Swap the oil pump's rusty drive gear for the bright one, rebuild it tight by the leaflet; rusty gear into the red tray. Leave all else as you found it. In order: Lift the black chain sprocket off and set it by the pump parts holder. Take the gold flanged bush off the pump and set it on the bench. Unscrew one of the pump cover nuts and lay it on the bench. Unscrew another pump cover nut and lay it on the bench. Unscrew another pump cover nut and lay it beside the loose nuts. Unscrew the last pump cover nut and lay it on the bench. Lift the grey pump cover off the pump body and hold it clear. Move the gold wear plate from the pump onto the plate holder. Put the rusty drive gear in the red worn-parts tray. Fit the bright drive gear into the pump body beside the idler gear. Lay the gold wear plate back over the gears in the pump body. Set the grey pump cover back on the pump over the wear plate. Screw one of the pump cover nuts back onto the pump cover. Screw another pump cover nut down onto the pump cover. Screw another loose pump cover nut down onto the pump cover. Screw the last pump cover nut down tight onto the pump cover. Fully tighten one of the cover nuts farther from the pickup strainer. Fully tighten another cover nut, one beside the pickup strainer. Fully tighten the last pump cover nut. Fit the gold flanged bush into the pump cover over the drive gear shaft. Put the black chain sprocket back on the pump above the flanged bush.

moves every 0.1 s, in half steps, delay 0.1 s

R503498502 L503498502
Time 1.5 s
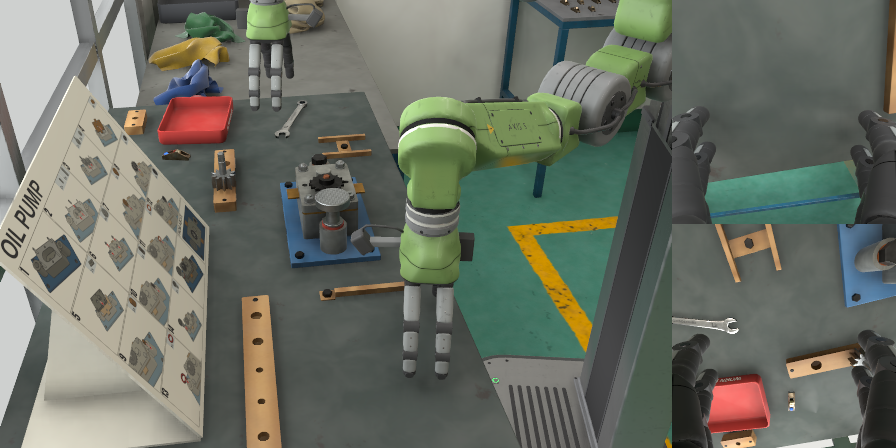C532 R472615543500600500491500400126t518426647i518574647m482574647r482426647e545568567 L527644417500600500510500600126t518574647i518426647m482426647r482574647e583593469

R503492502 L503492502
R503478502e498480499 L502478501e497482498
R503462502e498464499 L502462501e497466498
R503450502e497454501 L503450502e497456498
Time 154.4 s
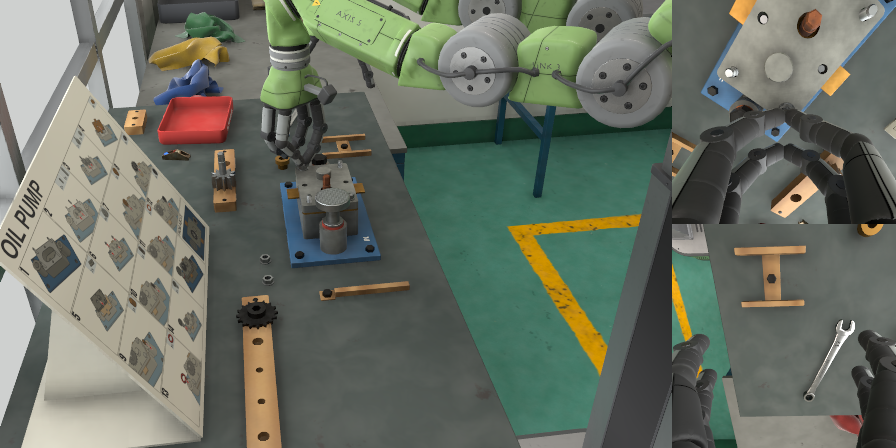C532 R497623569500600500401500487126t518426647i518574646m482574647r482425647e565579536 L483628502501600500442501418000t518508645i518494646m482495646r482506645e548574461

L500500478500380500500t500491496i500516492m500515492r500485493e502494489
L504500476500380500500e505500489
L507502478500382500500t500490495i500518491m500517491r500483492
L513502480498382499500t500489494i500519489m500518490r500482490
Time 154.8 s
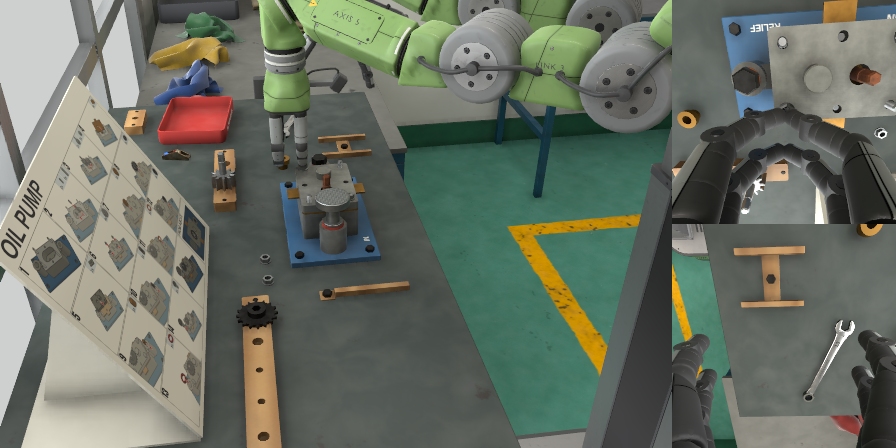C532 R497623569500600500401500487126t518426647i518574646m482574647r482425647e565578536 L482628498500600501526501403000t518507645i518494646m482495646r482506645e549573458

L517502482498382499500t500488494i500521489m500520489r500481490
L519502486500382500500i500522488r500480489
L518500491500408500500t500489494i500520489m500518490r500482490
Lt500495498i500510495m500509496r500491496
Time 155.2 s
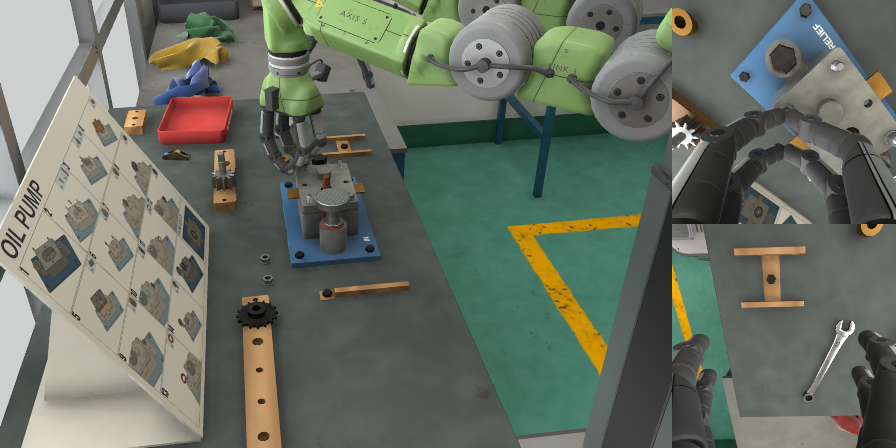C532 R497623569500600500401500487126t518426647i518574646m482574647r482425647e565578536 L484628496499600500585501448000t518507645i518494646m482495646r482506645e551571456

L504500501499518497500t500502500i500499499m500497500r500502500
L497500505498574499500t500505501i500494500m500493501r500506501
L493498510500608500500r500506501
L494498513500620500500i500494501
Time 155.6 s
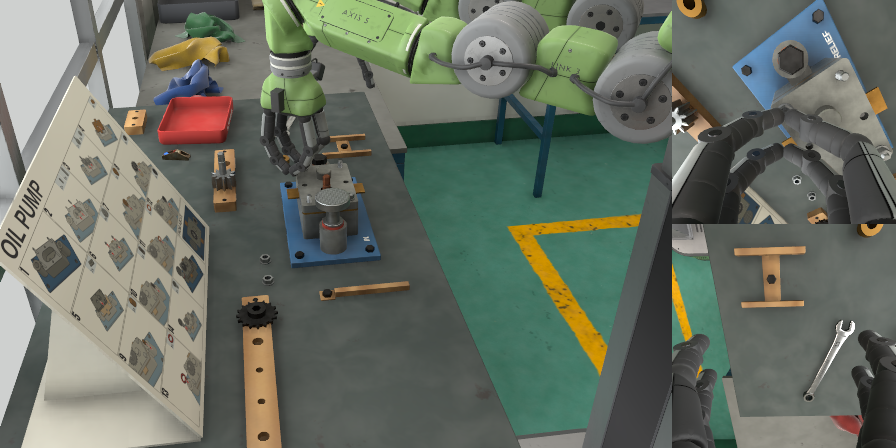C532 R497623569500600500401500487126t518426647i518574646m482574647r482425647e565578536 L484628496500600500577500436002t518510646i518491646m482491646r482509646e550571457

L495498514500620500500
L497498515502618501500i500499500
L500498517502618501500i500501500
L506498516501618503500
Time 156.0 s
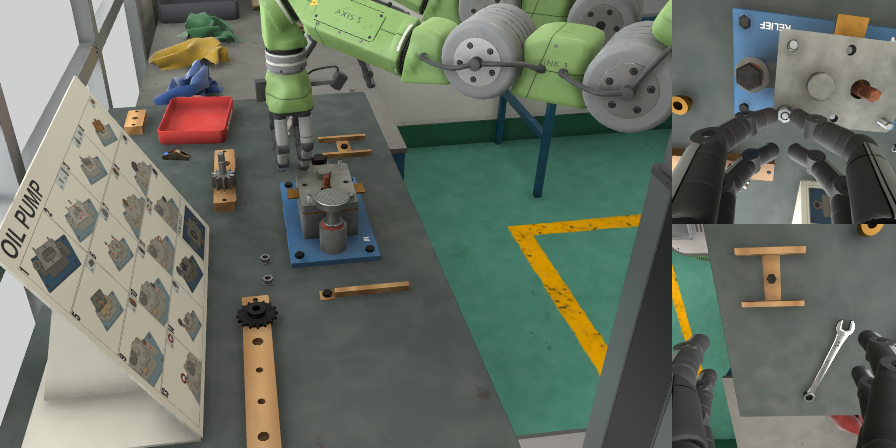C532 R497623569500600500401500487126t518426647i518574646m482574647r482425647e565578536 L482628499500600500500500400009t518512646i518487646m482488647r482512646e548572460

L510498514501618503500t500496500i500504500m500505500r500495500
L514498512500618500500t500501500i500504500
L513500509500594500500t500501500i500504500m500505500
L508500506500550500500i500505500m500505500r500495500
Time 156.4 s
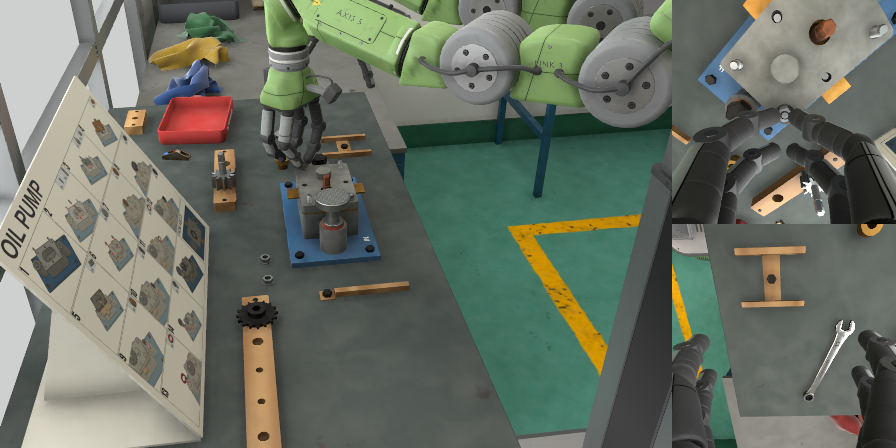C532 R497623569500600500401500487126t518426647i518574646m482574647r482425647e565578536 L484628503500600500425500434005t518511646i518490646m482492647r482508647e549575461

L503500499i500502500
L501500496500496500500t500494498i500508497m500509496r500492496
L498500492500466500500t500492498i500509496m500510495r500490495
Re497498501 L495500487500422500500t500492497i500510495m500511494r500489494e495504497
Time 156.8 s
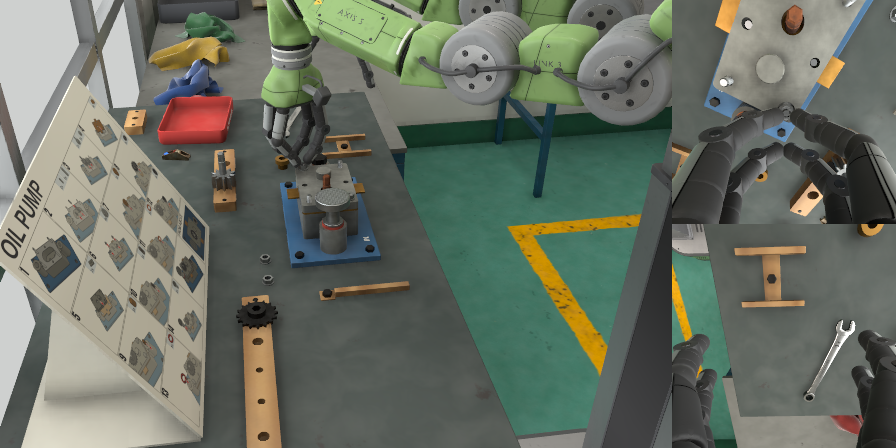C532 R497623569500600500401500487126t518426647i518574646m482574647r482425647e565578536 L484628503500600500417500444004t518512646i518492647m482494647r482506647e549575461

Re497506501 L492500483500392500500t500495498i500510495m500512494r500488494
L495500479500382500500t500494498i500511495m500513494r500487494
L499500477500382500500t500493497i500513494m500514493r500486493
L503500478500382500500t500492496i500514493m500515492r500485492
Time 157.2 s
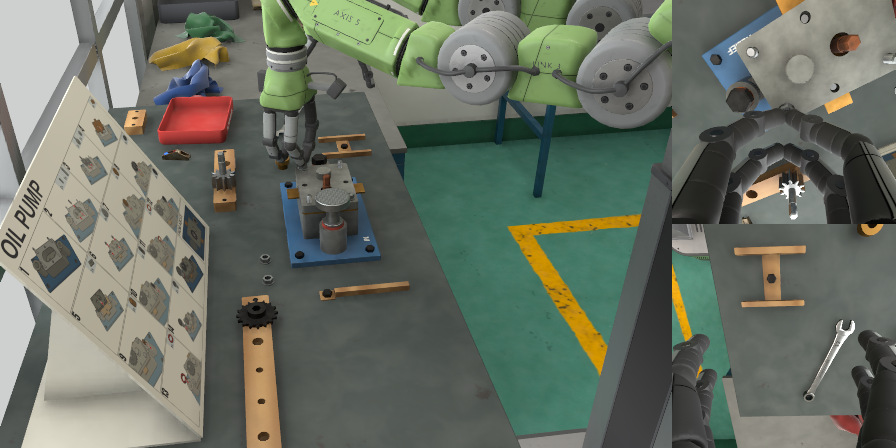C532 R497623569500600500401500487126t518426647i518574646m482574647r482425647e565579536 L482628500500600500483500402000t518508645i518493646m482495646r482506646e548573459

L507500478500380500500t500492496i500515492m500517491r500484492
L512500479500382500500t500491495i500517491r500483491
L517500482500382500500t500490495i500518491m500519490r500481490e511496491
L519500486499382497500t500489495i500519490m500520489r500480490e509498494
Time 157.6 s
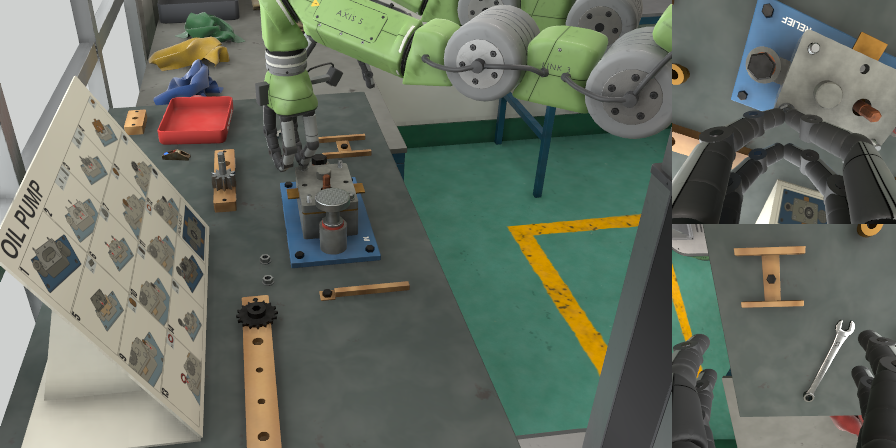C532 R497623569500600500401500487126t518426647i518574646m482574647r482425647e565579536 L483628497500600501556501417000t518508645i518493646m482495646r482506646e550572457

Re497500501 L518500491499410497500t500491495i500517491m500518490r500483491e508494496
Re497504501 L512500496500458500500t500496498i500508496m500508495r500492496e504494498
L504500501500518500500t500502501i500498500m500497500r500503500e495500504
L497498505500574500500t500505502i500495501m500493501r500506501
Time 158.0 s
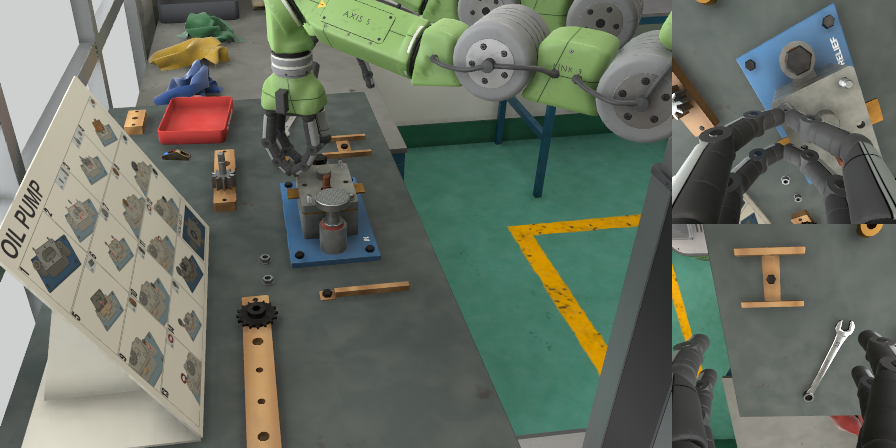C532 R497623569500600500401500487126t518426647i518574646m482574647r482425647e565579536 L485628495500600501593501464000t518507645i518493646m482494646r482506646e552571456

L493498510500608500500i500494501m500494501r500506501
L493498514500620500500i500495501
L494500515500620500500i500496501
L497498515499620502500i500499500
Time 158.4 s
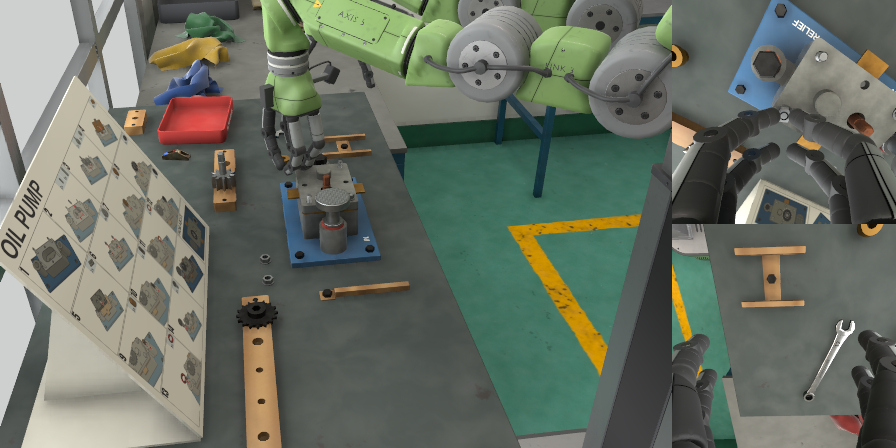C532 R497623569500600500401500487126t518426647i518574646m482574647r482425647e565579536 L483628498501600500542500409008t518512647i518487647m482488647r482511647e549572458

L502496516501618503500i500501500
L504496515502618501500
L510500514500618500500t500494500i500506500m500506500r500494500
Re497498501 L513500513502620501500e500520510
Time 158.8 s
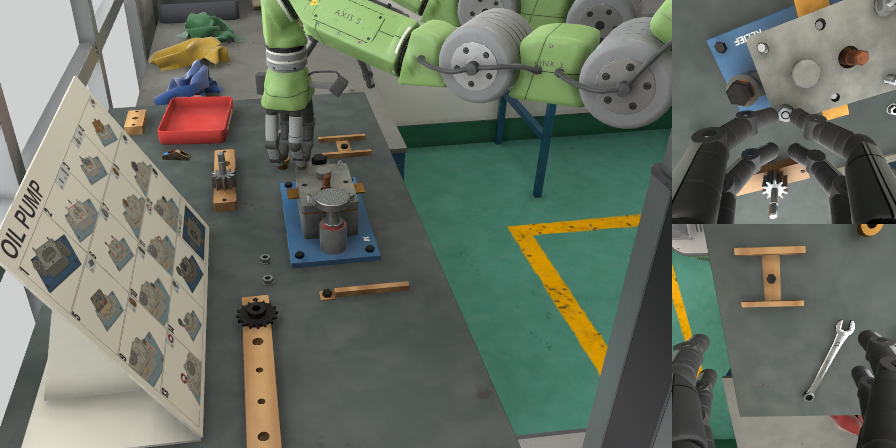C532 R497623569500600500401500487126t518426647i518574646m482574647r482425647e565579536 L483628501500600500458500409008t518512647i518488647m482488647r482512647e548574461

L513502509502592501500t500499500i500506500
L509502504500546500500t500498499i500503499m500503499r500497499
Lt500492497i500512495m500511495r500489495
Lt500490496i500512494m500512494r500488494
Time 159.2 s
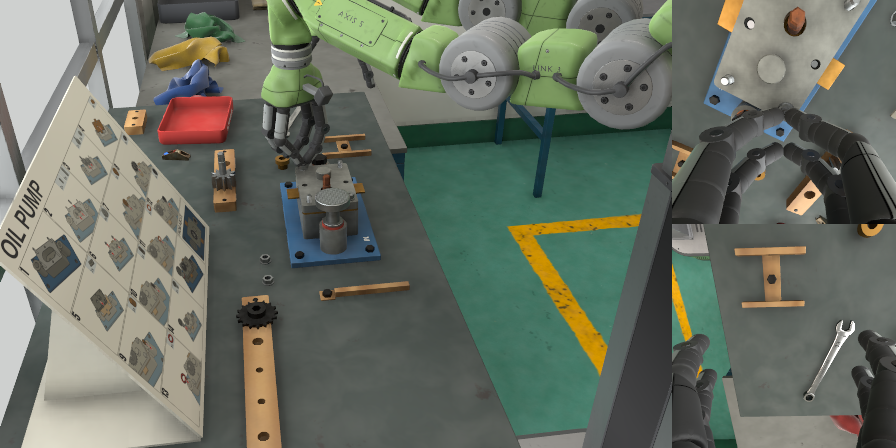C532 R497623569500600500401500487126t518426647i518574646m482574647r482425647e565579536 L484628503500600500418500443000t518508647i518492647m482493647r482507647e549576461

Li500512494m500513494r500487494
Lt500490495i500514493m500514493r500487493
L502502497500496500500t500489495i500515493m500515493r500485493
L500502493500468500500i500516492m500516492r500484492
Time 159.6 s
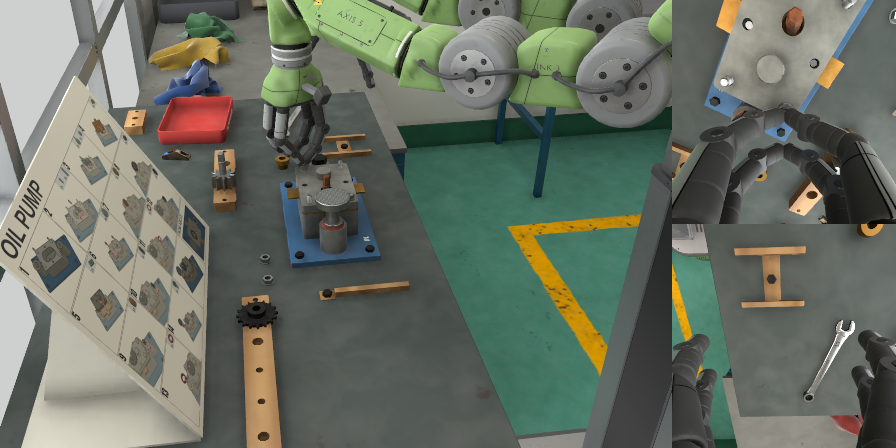C532 R497623569500600500401500487126t518426647i518574646m482574647r482425647e565579536 L484628503500600500417500444000t518507646i518493646m482494646r482505646e548576462

L493502488500424500500t500488494i500517491m500517491r500483491
L492502483500392500500t500487493i500519490m500518490r500482490
L496502481500380500500t500486493i500520490m500519490r500481490
L500502478500378500500t500485493i500521489m500520489r500480489e503494488
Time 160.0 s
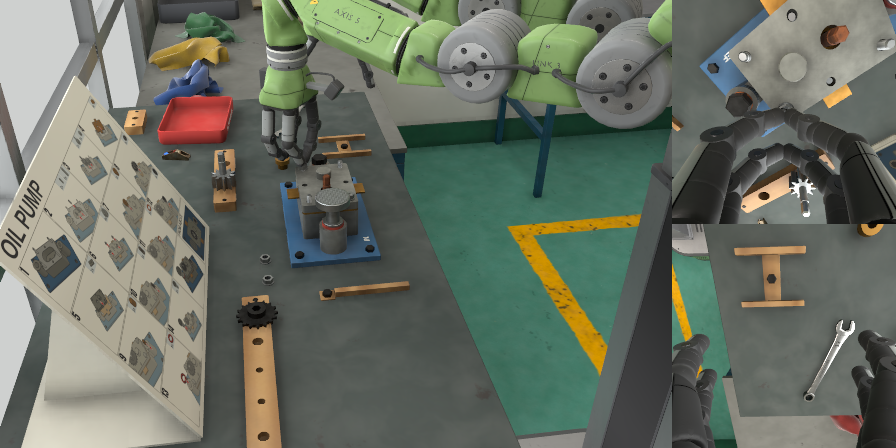C532 R497623569500600500401500487126t518426647i518574646m482574647r482425647e565579536 L482628501500600500461500408000t518507646i518493646m482495646r482505646e548574461

L505502479500378500500t500484492i500522488m500521488r500479488e503500488
L509502480500380500500t500483491i500523487m500523487r500477487
L513502480500380500500i500525485m500524486r500476486
L517502482500378500500t500482490i500526485r500475486
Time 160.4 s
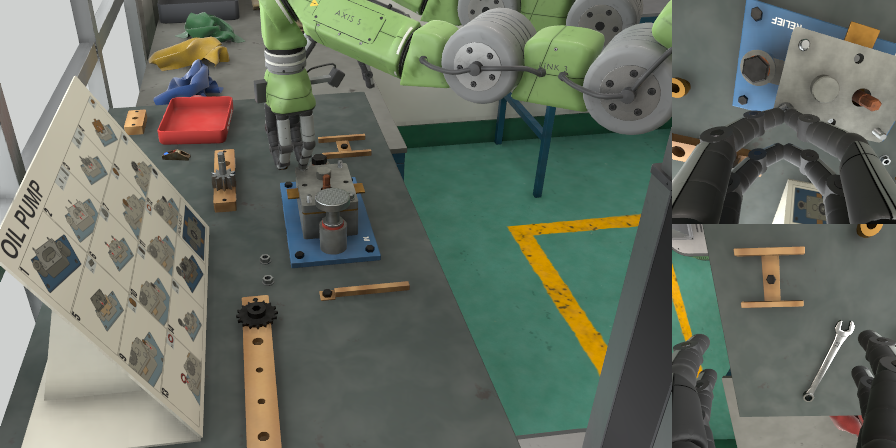C532 R497623569500600500401500487126t518426647i518574646m482574647r482425647e565579536 L483627497500600500555501416000t518506646i518493646m482495646r482505646e550572458

L519502486501378498500t500481490i500527484m500526485r500474485
L518502491501406498500t500483491i500524486m500523487r500477487
Lt500492495i500513492m500512493r500488493
L503500502498516499500t500502499i500500498m500498499r500502499
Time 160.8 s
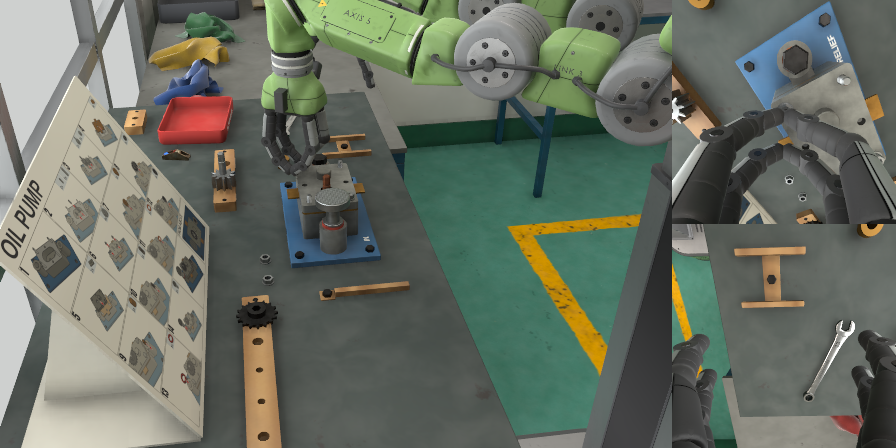C532 R497623569500600500401500487126t518426647i518574646m482574647r482425647e565579536 L485628495500600501593501464000t518506646i518493646m482495646r482505646e552571456

L496500507498572499500t500506500i500495500m500493501r500507501
L493498510500606500500i500495501m500494501
L492498512502616501500i500495501
L494498513502618501500i500498501
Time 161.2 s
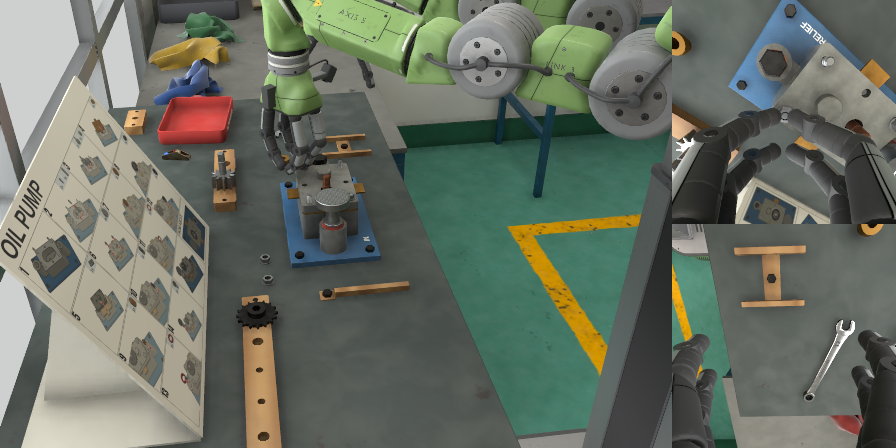C532 R497623569500600500401500487126t518426647i518574646m482574647r482425647e565579536 L483628497500600500552500414007t518511646i518488646m482489646r482511647e550572458

L498498513499618502500
L502498516499618502500
L504498515502618501500
L510498514502620501500t500496500i500506500m500505500r500495500
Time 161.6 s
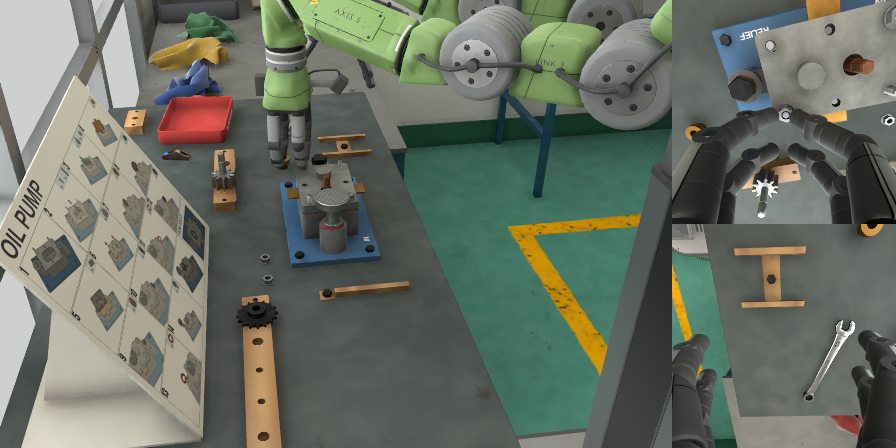C532 R497623569500600500401500487126t518426647i518574646m482574647r482425647e565579536 L482628501500600500479500402008t518512646i518487647m482488646r482512647e548573460

L513500513500620500500
L513500509500594500500i500506500m500505500r500495500
L509500504500550500500t500496500i500501499m500505500r500495500
L506502499t500496500e502516501
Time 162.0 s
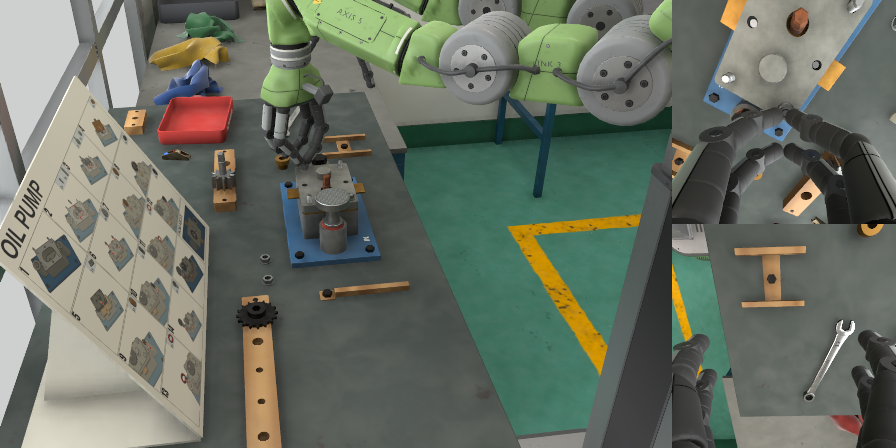C532 R497623569500600500401500487126t518426647i518574646m482574647r482425647e565579536 L484627503500600500417501444000t518508646i518492647m482493647r482507647e549575462

L501502496500496500500t501500500i500503499m500502499r500497499e498512499
L498502492500464500500t500493496i500516494m500514493r500486493
L496502488500420500500t500486492i500527486m500525485r500475485
L494502484500390500500t500479488i500533480m500532479r500468479
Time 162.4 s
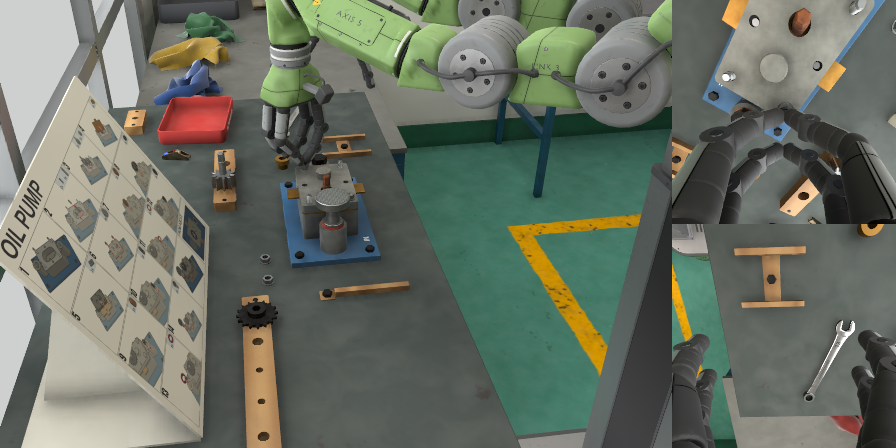C532 R497623569500600500401500487126t518426647i518574646m482574647r482425647e565579536 L484627503500600500427500432000t518507646i518493647m482494647r482505647e548576462

L495502479500380500500
L499502477500380500500
L504502476500378500500e505494486
L508502477500378500500e505502489
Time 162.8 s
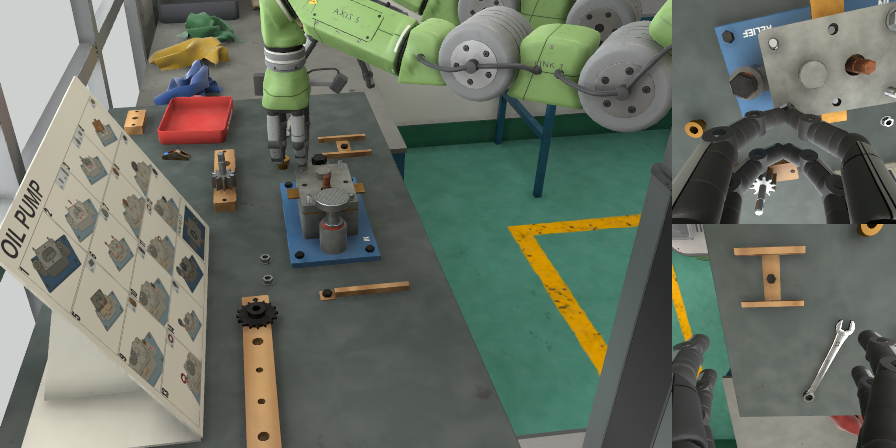C532 R497623569500600500401500487126t518426647i518574646m482574647r482425647e565579536 L482627499500600501514501401000t518507646i518494647m482495646r482505646e548573459

L513502480500380500500
L517502482500380500500
L520502485499378497500
L518502491499406497500t500481489i500529482m500528483r500472482
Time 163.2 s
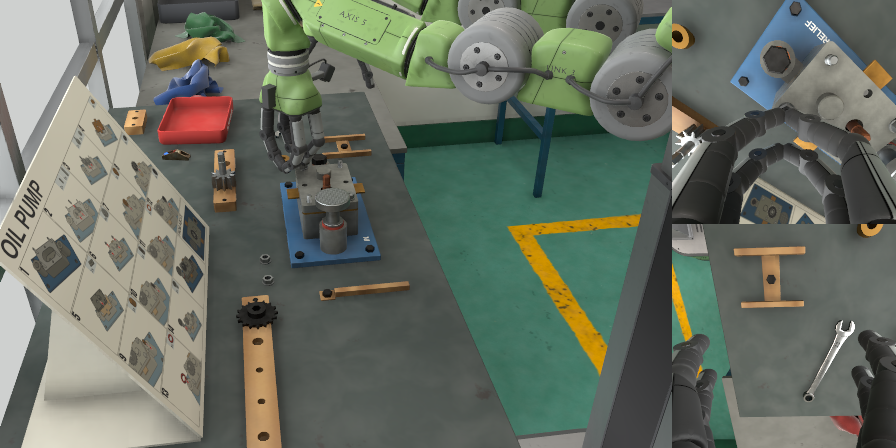C532 R497623569500600500401500487126t518426647i518574646m482574647r482425647e565579536 L484627495500600501585501448000t518507646i518494647m482495646r482505646e551572456

L512502496498456499500t500490495i500516491m500515492r500485492
L504502501500516500500t500501499i500500498m500499499r500501499
L498500506500572500500t500505500i500494500m500493500r500507500
L493500510500606500500i500494500
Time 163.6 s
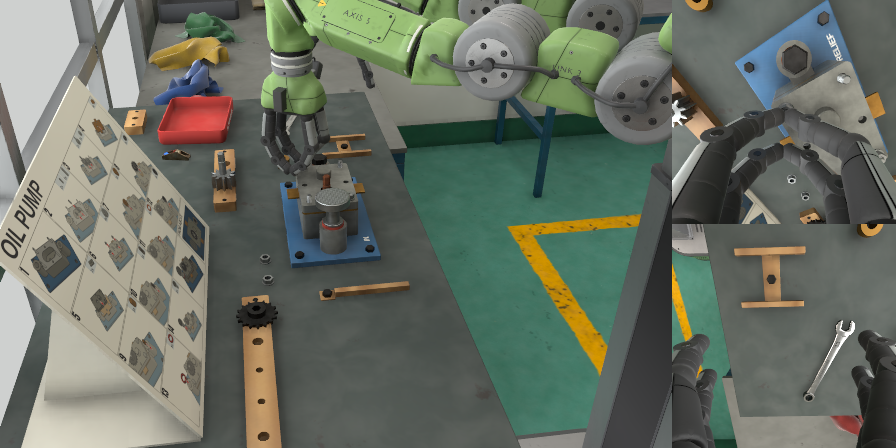C532 R497623569500600500401500487126t518426647i518574646m482574647r482425647e565579536 L484627495500600501588501452000t518507645i518493646m482494646r482506646e552571456

L492498512500618500500i500494501m500495501
L494498513500618500500i500497501
L497498515500618500500i500499500
L502498516501618503500i500501500
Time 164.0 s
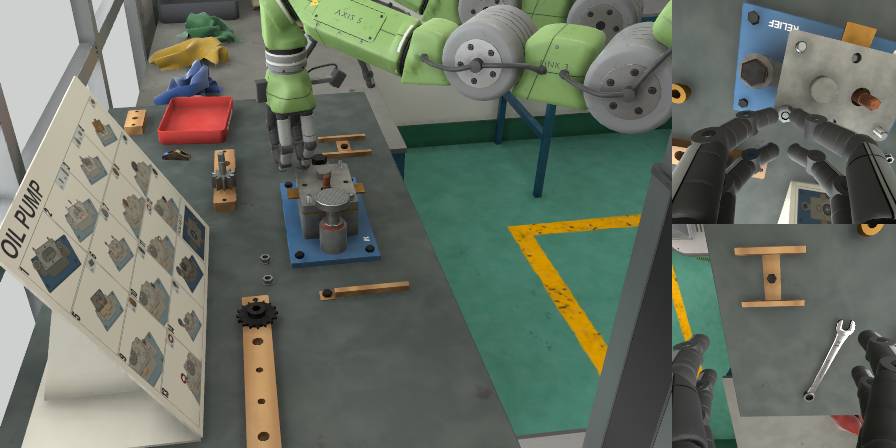C532 R497623569500600500401500487126t518426647i518574646m482574647r482425647e565579536 L482628499500600500521500402009t518512646i518487647m482488647r482512646e549572458

L506498516501618503500
L510500514500618500500t500496500i500505500m500505500r500496500
L514498512500618500500i500505500
L513500509500594500500i500505500m500505500r500496500
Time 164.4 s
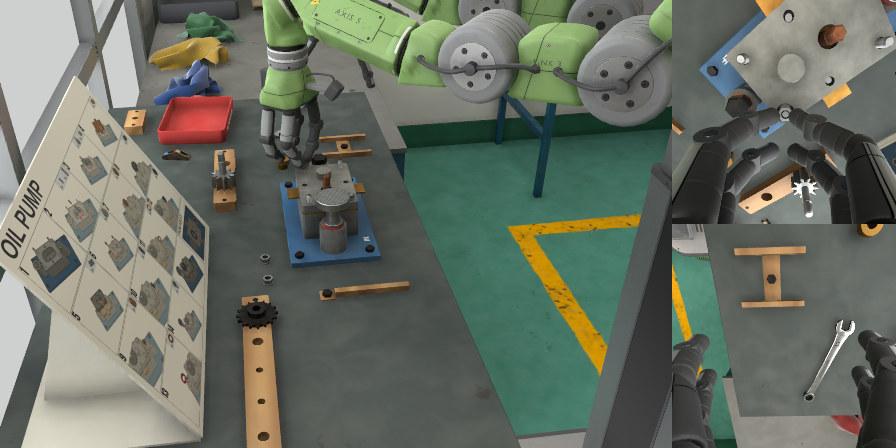C532 R497623569500600500401500487126t518426647i518574646m482574647r482425647e565579536 L483628502500600500431500428003t518510646i518490647m482491647r482510646e548575461

L508500503500546500500t500496500m500505500r500495500
Lt500496501i500499500e499514502
L502502497502500501500i500499500r500496500
Lt500494497i500513495m500512494r500489495
